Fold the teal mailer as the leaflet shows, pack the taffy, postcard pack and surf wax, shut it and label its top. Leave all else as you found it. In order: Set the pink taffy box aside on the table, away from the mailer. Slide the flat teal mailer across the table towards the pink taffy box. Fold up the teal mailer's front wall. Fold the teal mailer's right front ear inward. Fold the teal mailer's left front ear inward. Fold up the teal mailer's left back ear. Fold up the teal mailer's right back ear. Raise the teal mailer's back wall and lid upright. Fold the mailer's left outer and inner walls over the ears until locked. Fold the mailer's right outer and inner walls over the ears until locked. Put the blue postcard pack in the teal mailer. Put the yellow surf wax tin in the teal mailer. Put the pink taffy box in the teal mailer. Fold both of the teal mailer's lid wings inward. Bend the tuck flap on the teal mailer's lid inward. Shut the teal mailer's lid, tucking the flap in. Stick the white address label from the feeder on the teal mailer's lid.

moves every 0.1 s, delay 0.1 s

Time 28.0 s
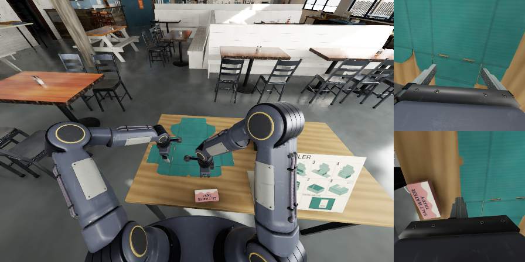C546 R512675334501600502500498600000e545551304 L459674369504598522499522402110e409575310 E500546

R502501500 L501500499
hold
hold
R481501491493500501500 L514497513496500499500
R464502484486500501500 L528495527492500498500
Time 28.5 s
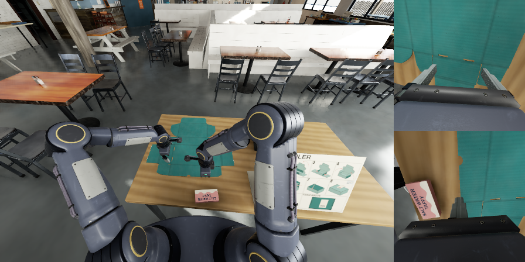C546 R512675333501600500501500600000e544553306 L459674370503598521499521402110e410577313 E500546

R474502488489500501500 L534497533491500497500e525530532
L534498532491500497500e529533531
R500499498 L533500531491500497500
L531502529491500497500
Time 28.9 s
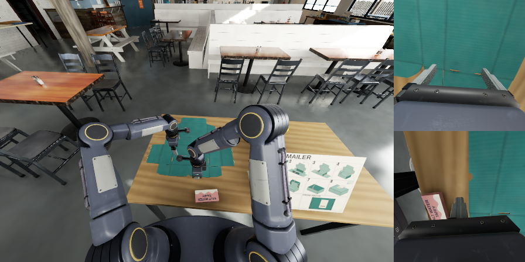C546 R502676329500599488500512599000e542556309 L475673386509600505499505400110e423591326 E500546

L519502517495500498500
hold
L499498500
hold
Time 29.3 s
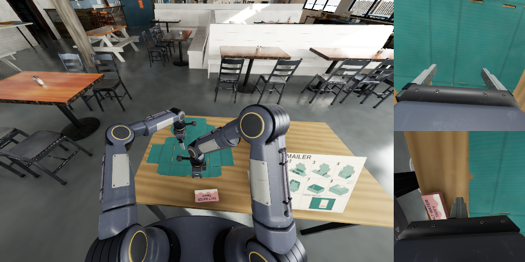C546 R502676329500599488500512599000e542556309 L480674391511599500499500400110e429595329 E500546

R500502500 L500502500
R498513504500502500500 L502517504
R496523507500503500500 L503531508
R497522506500502500500 L503529507
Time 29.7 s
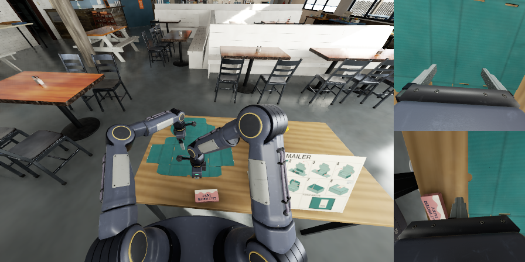C546 R501681331500599488503512599000e540560312 L481681393511599500499500400110e431600331 E500546

R499515502 L501518502
R501509500 L501512499
R501506501 L500511498
R501504505 L500512497
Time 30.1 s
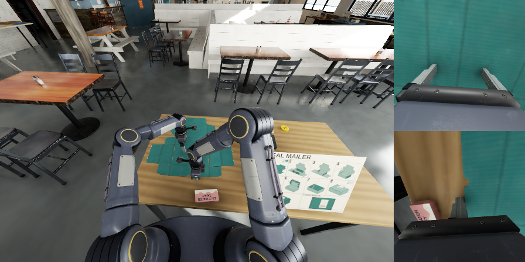C546 R501686332499599488503512599000e538563315 L481686394511599500500500400110e433603332 E500546

R501502507
R501501509 L500512496
R501501508 L500512495
hold
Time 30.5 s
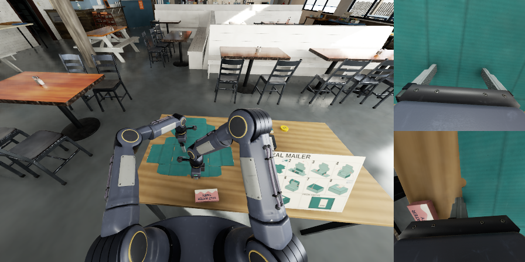C546 R501687334500599486503514599000e538564317 L481686395511599500500500400110e433603333 E500546

R501500505
R501499505
R501497505
R501495506
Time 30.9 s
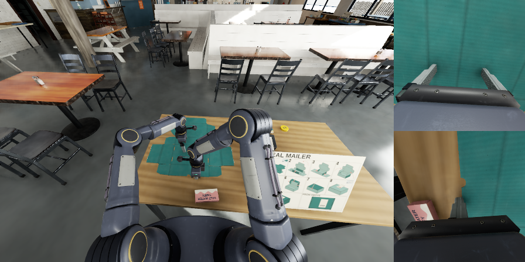C546 R501686334500599486503514599000e539564317 L481686394511599500500500400110e433603333 E500546

R500493506
R500490506
R500487507
R499485509
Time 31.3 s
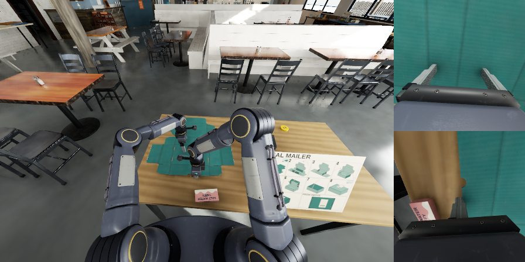C546 R501683334500599486503514599000e540562315 L481686395511599500500500400110e433603333 E500546

R499483510
R499481513
R499481515
R499483520504501501500 L500512495
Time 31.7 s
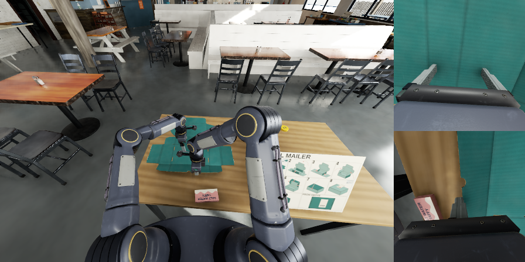C546 R501676337500599486503514599000e542560314 L481686395511599500500500400110e433603333 E500546

R500485524505501501500
R500490528506500501500 L500512496
R500496532507500501500
R500500534508500501500 L500512497
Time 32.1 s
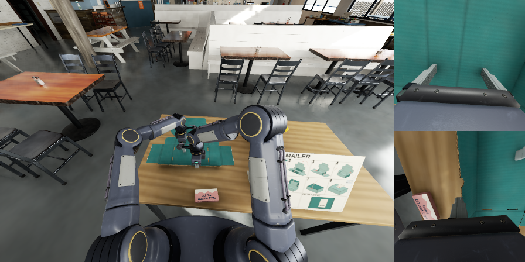C546 R501670347500600491503509600000e544559314 L481686395511599500500500400110e433604333 E500546

R501503532506501500500
R502504528506501500500
R502507526505500500500
R502512523503500499500
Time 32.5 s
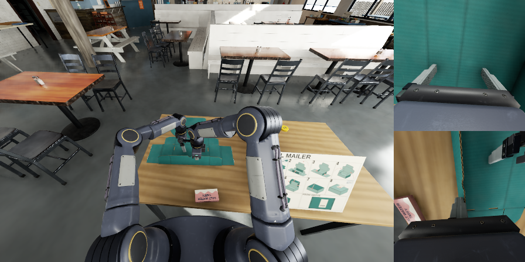C546 R502672359499600499503502600000e542563316 L481686395510599500500500400110e433603333 E500546

R502515520
R502517515501500500500
R502517511
R502518508
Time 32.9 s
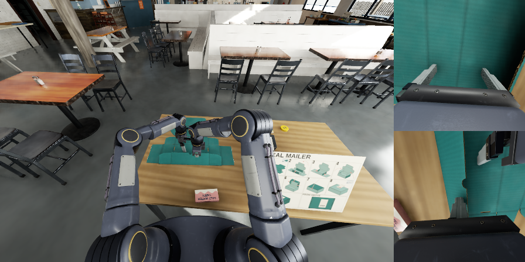C546 R502677366500600500503500600000e541568321 L481686395510599500500500400110e433604333 E500546

R502520507
R502517505
R502513503
R503499501
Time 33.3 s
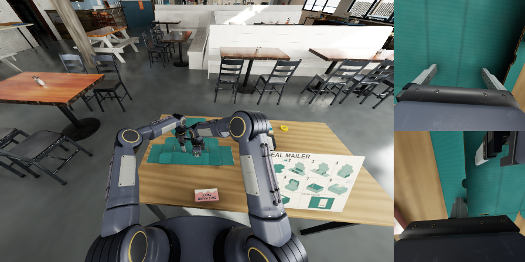C546 R502679367500600500503500600000e541570322 L481686395510599500500500400110e433604333 E500546

R505483499
R510471501
R513466502
R517468503
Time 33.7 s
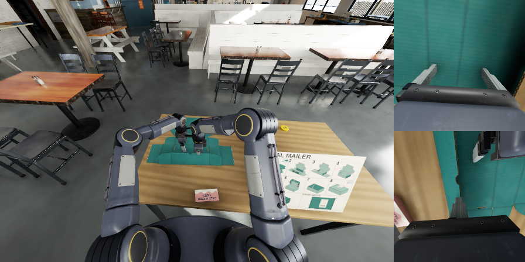C546 R506667367500600500504500600000e545563317 L481686394510599500500500400110e433603333 E500546

R521472502
R524482486
R524493469
R515498476
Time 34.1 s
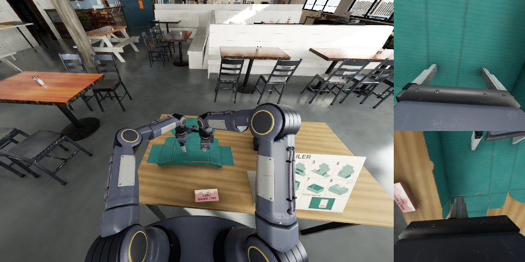C546 R515661361500600500504500600000e553555310 L481686394510599500500500400110e433603333 E500546

hold
R500500499
hold
R501500496
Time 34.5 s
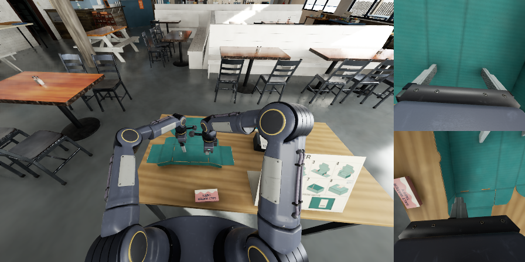C546 R517661359500600500504500600000e554554309 L481686394510599500500500400110e433603333 E500546

R510500478
R519503461
R521516460500499500500
R519532469
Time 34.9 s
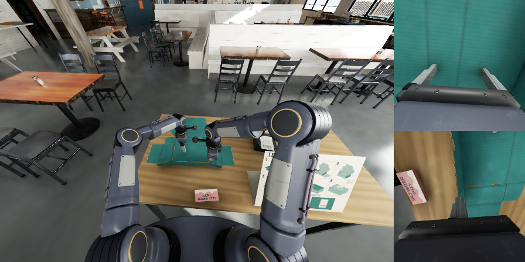C546 R523664346500600500503500600000e558550303 L481686395510599500500500400110e433603333 E500546

R516545481
R512546494500499500500
R516527508
R520502521
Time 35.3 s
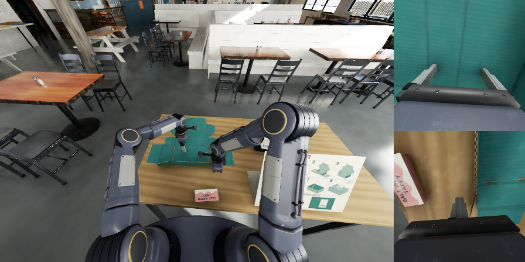C546 R530681343500600500502500600000e558556311 L481686394510599500500500400110e433603333 E500546

R515491529
R507489532
R496489533
R487491531
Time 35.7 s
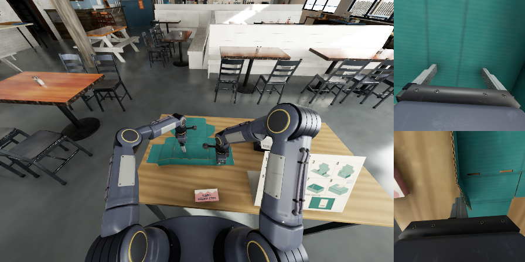C546 R533676357500600500502500600000e562559313 L481686394510599500500500400110e433603333 E500546

R477495527
R470499521
R466504512
R465507503e473508508
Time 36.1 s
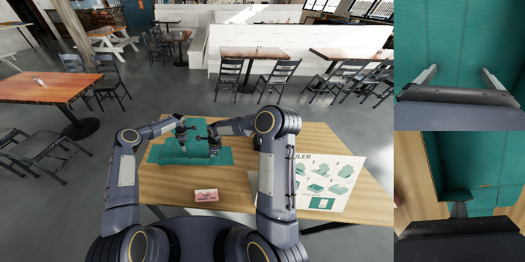C546 R520676366500600500502500600000e554564318 L481686394510599500500500400110e433603333 E500546

R468509496
R473511490
R479513486
R481514482
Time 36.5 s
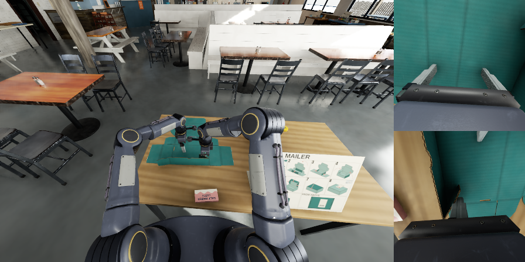C546 R511677364499600501502499600000e547565319 L480687395510600500500500400110e433604333 E500546

R486515482
R491516484
R493515488
R500500497
